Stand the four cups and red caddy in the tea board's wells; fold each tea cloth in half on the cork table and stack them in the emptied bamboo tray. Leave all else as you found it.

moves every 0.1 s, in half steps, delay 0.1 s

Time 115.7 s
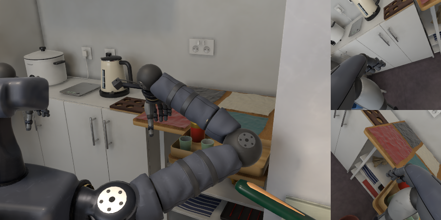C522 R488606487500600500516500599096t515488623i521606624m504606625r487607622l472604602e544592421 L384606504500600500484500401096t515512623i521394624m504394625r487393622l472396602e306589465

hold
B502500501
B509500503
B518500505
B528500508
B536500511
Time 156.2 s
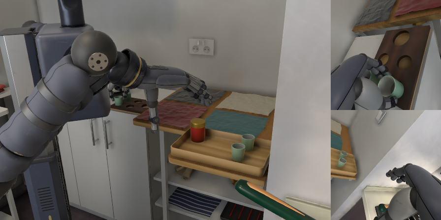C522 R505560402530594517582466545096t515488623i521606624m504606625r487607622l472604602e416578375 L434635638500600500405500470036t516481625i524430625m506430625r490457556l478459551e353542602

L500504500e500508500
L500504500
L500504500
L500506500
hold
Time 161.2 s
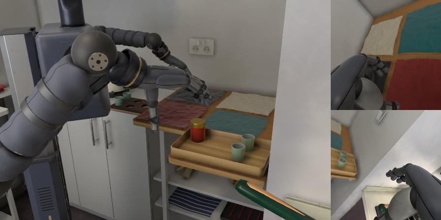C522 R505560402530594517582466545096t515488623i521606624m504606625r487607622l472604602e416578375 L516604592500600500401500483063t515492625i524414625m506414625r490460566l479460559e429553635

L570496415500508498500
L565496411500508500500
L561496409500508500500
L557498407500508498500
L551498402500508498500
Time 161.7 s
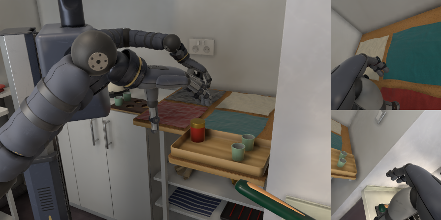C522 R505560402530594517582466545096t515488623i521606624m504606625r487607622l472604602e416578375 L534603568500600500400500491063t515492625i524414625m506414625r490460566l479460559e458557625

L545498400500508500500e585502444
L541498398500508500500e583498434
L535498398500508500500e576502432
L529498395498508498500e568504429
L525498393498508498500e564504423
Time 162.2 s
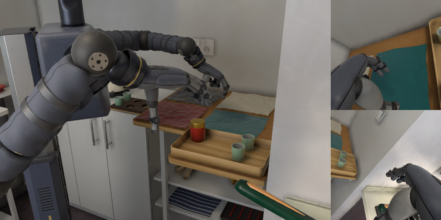C522 R505560402530594517582466546096t515488623i521606624m504606625r487607622l472604602e416578375 L546603540499600500400499498063t515492625i524414625m506414625r490460566l479460559e480558607

L521500393500508500500e560498419
L519500393500508500500
L517498393500508498500
L518500391500506498500
L517500393500506500500
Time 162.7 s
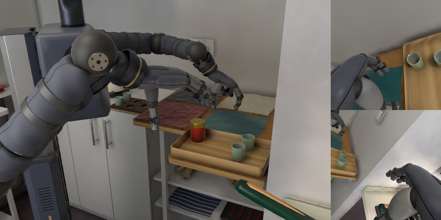C522 R505560402530594517582466545096t515488623i521606624m504606625r487607622l472604602e416578375 L552603511500600500400500506063t515492625i524414625m506414625r490460566l479460559e495558584

L517504393498510500500e529500407
L517514397498510498500e520502413
L514544415500506498500e512518421
L509572438e503536436
L506582468e496542464
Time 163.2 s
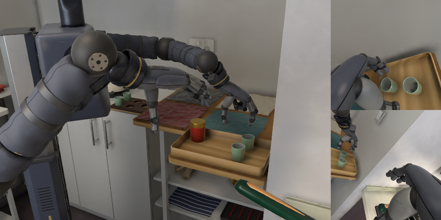C522 R505560402530594517582466545096t515488623i521606624m504606625r487607622l472604602e416578375 L557609484500600500401500512063t515492625i524414625m506414625r490460566l479460559e500562561

L503580490e493540486
L500562500
L498542502
L500520502
hold
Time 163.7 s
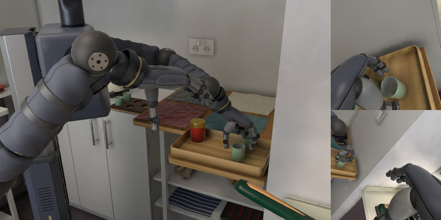C522 R505560402530594517582466545096t515488623i521606624m504606625r487607622l472604602e416578375 L557625482500600500401500512063t515492625i524414625m506414625r490460566l479460559e498569558

hold
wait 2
Lt500497500i500504500m500504500
Lt500496500i500505500m500505500
Li500505500m500505500
Lt500497500i500505500m500505500
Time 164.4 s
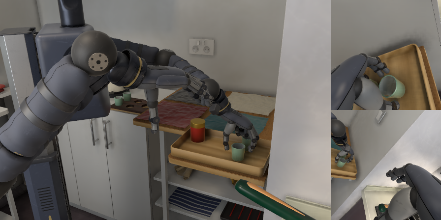C522 R505560402530594517582466545096t515488623i521606624m504606625r487607622l472604602e416578375 L557626482500600500401500512057t515489625i524418625m506418626r490460566l479460559e498569558

Lt500496500i500505500m500505500
Li500505500m500505500
Lt500496500i500505500m500505500
Lt500496500i500505500m500505500
Lt500496500i500505500m500505500
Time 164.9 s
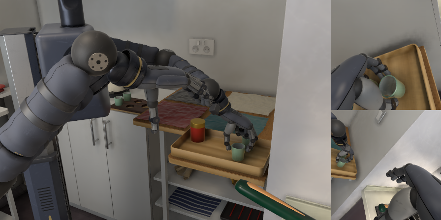C522 R505560402530594517582466545096t515488623i521606624m504606625r487607622l472604602e416578375 L557626482500600500401500512044t515484625i524425625m506426626r490460566l479460559e498569558

Lt500495500i500505500m500505500
Lt500495500i500505500m500505500
Lt500500499i499500500m500506500
Lt500497499i500502499m500501499
Lt500491499i499504499m500502499r500500499l500500499
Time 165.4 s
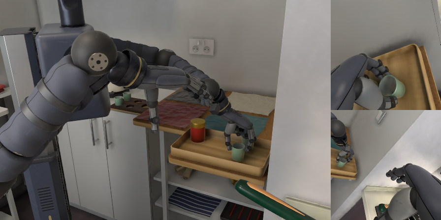C522 R505560402530594517582466545096t515488623i521606624m504606625r487607622l472604602e416578375 L557626482500600500401500512038t515483625i524429626m506432626r490460566l479460559e498569558

Lt501485498i500507499m500504498r500500497l500500497
Lt501487498i499506499
Li499507499r500500497l501500497
Lm500505498r500500497l501499498
Lt501488498l501499498
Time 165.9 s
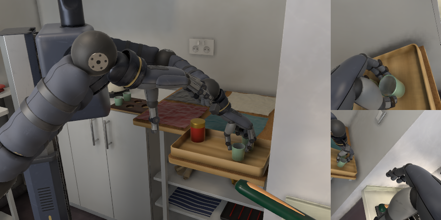C522 R505560402530594517582466545096t515488623i521606624m504606625r487607622l472604602e416578375 L557626482500600500401500512035t515480624i524429626m506431625r490460562l479460556e498569558

Lr500500497l500500498
Ll500500498
L500498500t501487497i499508498m500506498r500499497l500500498
L500486500l500499498
L500468500t501486497
L500446502r499499499l500499499
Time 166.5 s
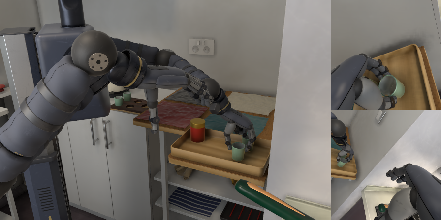C522 R505560402530594517582466545096t515488623i521606624m504606625r487607622l472604602e416578375 L557624482500600500401500512035t515481624i524430625m506432625r490459558l479459552e499568559

L500428504l500499499
L497414518e507452522
L496414538t501485497r500499499e504450538
L491438568500496500500t502484497i499508498m500506498e495468566
L485468593500492502500r500499499e486488583
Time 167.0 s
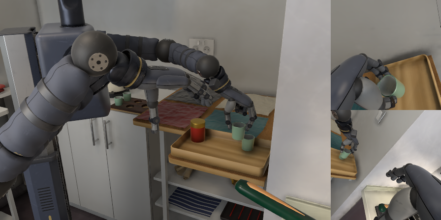C522 R505560401530594517582466545096t515488623i521606624m504606625r487607622l472604602e416578375 L557604487501600500401501512035t515480624i524430625m506432625r490458556l478458551e499557568

L483488605500492502500e477496593
L483496607500494500500e469498597
L481500605500494500500e463502592
L481500605500494502500e457498590
L483500605500494502500
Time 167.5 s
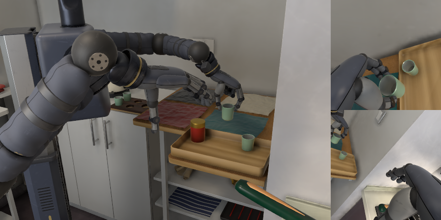C522 R505560402530594517582466545096t515488623i521606624m504606625r487607622l472604602e416578375 L551601516501600500400501505035t515480624i524430625m506432625r490457556l478458551e490557593

L483500605500492500500
L481502605500492500500
L479500605502494502500
L475500605502494502500e434494569
L473500603500492500500e429490566
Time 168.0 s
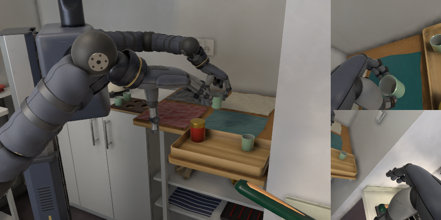C522 R505560402530594517582466545096t515488623i521606624m504606625r487607622l472604602e416578375 L546601545500600500400500499035t515480624i524430625m506432625r490457556l478458551e474557614

L469500603500492500500e423494562
L465500602500494500500e419496556
L459502600500494500500e413496552
L455502596500492500500e409492548
L451502594500492502500
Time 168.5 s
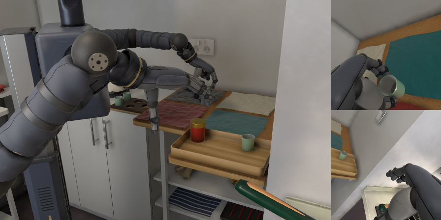C522 R505560402530594517582466546096t515488623i521606624m504606625r487607622l472604602e416578375 L536602572501600500400500492035t515480624i524430625m506432625r490457556l478458551e451556629

L447502593500492502500
L441502589500492500500
L436504585502492500500
L432504581502492500500
L428504578500492500500
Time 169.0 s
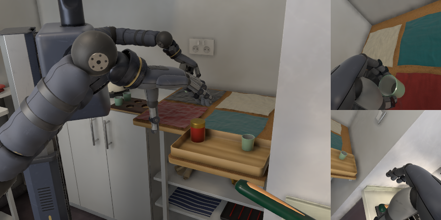C522 R505560402530594517582466545096t515488623i521606624m504606625r487607622l472604602e416578375 L520603596500600500401500484035t515480624i524430625m506432625r490457556l478458551e423553635

L422504574500492502500
L418504570500492502500
L416506568500490500500
L417506566500490500500
L417506566500490500500e401482471
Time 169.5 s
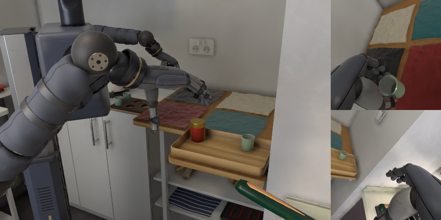C522 R505560402530594517582466545096t515488623i521606624m504606625r487607622l472604602e416578375 L498604616500600500403500476035t515480624i524430625m506432625r490457556l478458551e394546632

L419506566500490500500
L419510566500492500500
L416518568500494502500
L419524566
L421532562
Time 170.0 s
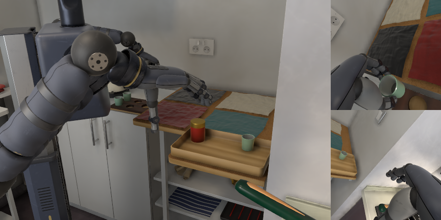C522 R505560402530594517582466545096t515488623i521606624m504606625r487607622l472604602e416578375 L477607632500600500405500469035t515480624i524430625m506432625r490457556l478458551e375542623

L425544556e461488470
L433556551e471496479
L456566534
L481570515
L496558504
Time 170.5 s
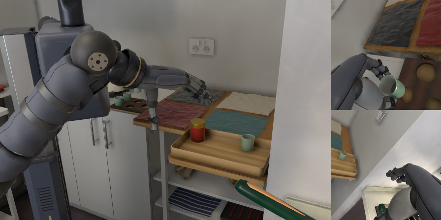C522 R505560402530594517582466545096t515488623i521606624m504606625r487607622l472604602e416578375 L458622646500600500405500469035t515480624i524430625m506432625r490457556l478458551e368539618

L500540500
L500520500
hold
hold
hold
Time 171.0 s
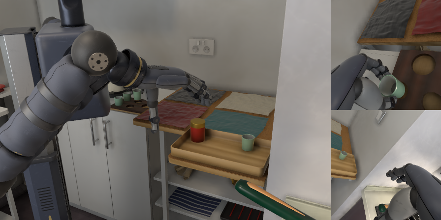C522 R505560402530594517582466545096t515488623i521606624m504606625r487607622l472604602e416578375 L458629646500600500405500469035t515480624i524430625m506432625r490457556l478458551e370540619

L500500500
L502504500
L502508500
L502510500
L500512500
L500512500
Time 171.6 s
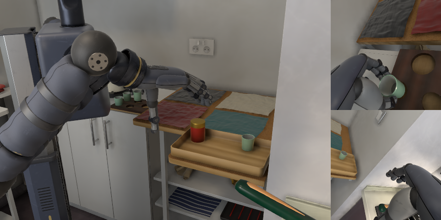C522 R505560402530594517582466545096t515488623i521606624m504606625r487607622l472604602e416578375 L459631646500600500405500469035t515480624i524430625m506432625r490457556l478458551e371540620

L500510500
L500508500
L500506500
L500506500
L500506500
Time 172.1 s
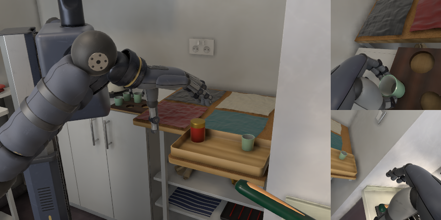C522 R505560402530594517582466545096t515488623i521606624m504606625r487607622l472604602e416578375 L459634646500600500405500469035t515480624i524430625m506432625r490457556l478458551e372541621

L500506500
L500504500
L500504500
L500504500
L500504500
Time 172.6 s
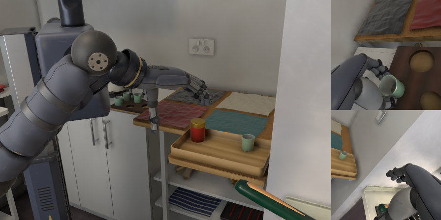C522 R505560402530594517582466545096t515488623i521606624m504606625r487607622l472604602e416578375 L459635647500600500405500469035t515480624i524430625m506432625r490457556l478458551e373541622

L500504500
L500506498
hold
L500500500
hold
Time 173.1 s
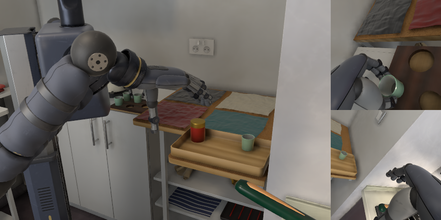C522 R505560402530594517582466545096t515488623i521606624m504606625r487607622l472604602e416578375 L459635647500600500405500469035t515480624i524430625m506432625r490457556l478458551e373541622

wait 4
Lt501490499i500505499m499504499
Lt500498500i500501500m500501500
Lt500501500i500499500m500499500
Lt500502500i500497500m501497500
Lt500503500i500496500m500496500
Lt500505500i500494500m500493500r500500501l500500501
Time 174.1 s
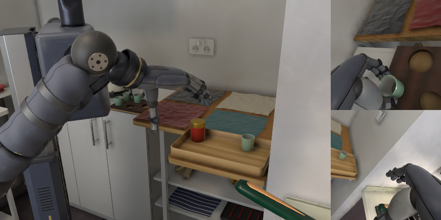C522 R505560402530594517582466545096t515488623i521606624m504606625r487607622l472604602e416578375 L459635647500600500405500469039t515483624i524427625m507430625r490457556l478458551e373541622

Lt500509500i500489500m500487500r500500503l501502503
Lt500506500r500501503l501503504
Lm500493500r500502507l500501504
Ll500501502
Lr500500504l500500502
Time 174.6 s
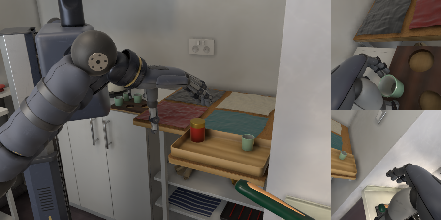C522 R505560402530594517582466545096t515488623i521606624m504606625r487607622l472604602e416578375 L459636647500600500405500469060t515491624i524416625m507416625r490459562l478460555e373541622

Lr500500502
Lr500500502l500500502
hold
Ll501500502
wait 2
L500484500t500502500i500498500m500498500
L500466500
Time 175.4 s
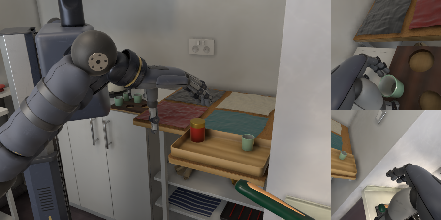C522 R505560402530594517582466545096t515488623i521606624m504606625r487607622l472604602e416578375 L459635647500600500405500469060t515491624i524416625m506416625r490460566l479461559e373541621

L500446498m500498500
L502430496
L515414489
L531412478
L554432459e506508506
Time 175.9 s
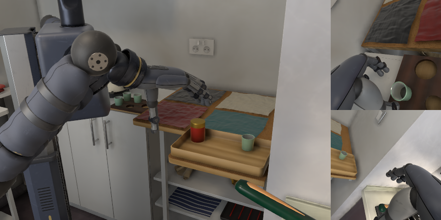C522 R505560402530594517582466545096t515488623i521606624m504606625r487607622l472604602e416578375 L461617645500600500405500469064t515493624i524414625m507414625r490460566l479460559e368537617

L575458444
L587474438
L587484434
L584488430
L582488428498502498500
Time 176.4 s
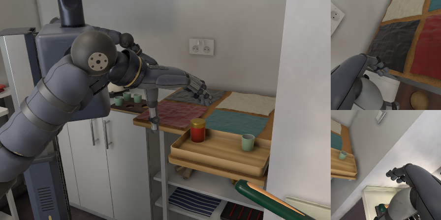C522 R505560402530594517582466545096t515488623i521606624m504606625r487607622l472604602e416578375 L482608629500600500405500469064t515493624i524414625m507414625r490460566l479460559e382543627

L582490426498506498500
L580492426500510500500
L578494424500512500500
L578494424500512500500
L578494424500510500500e610520512
